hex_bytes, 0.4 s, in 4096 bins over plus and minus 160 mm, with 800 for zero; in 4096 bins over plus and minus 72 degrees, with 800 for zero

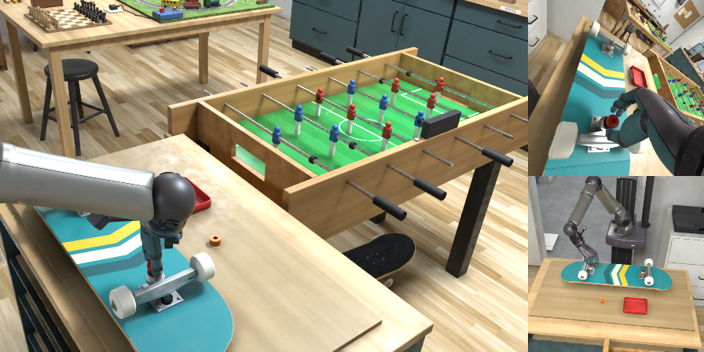R -159 658 765, -1 100 -1, -29 1 96, 31, tips 15 24 125, 24 70 126, 7 70 125, -10 41 65, -22 40 59. Camera 774, 3 52 85, 100 -6 0

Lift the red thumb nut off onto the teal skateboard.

7FE7FA8038037FCD0AACA8008008008008008008008008008017FE80D800800800
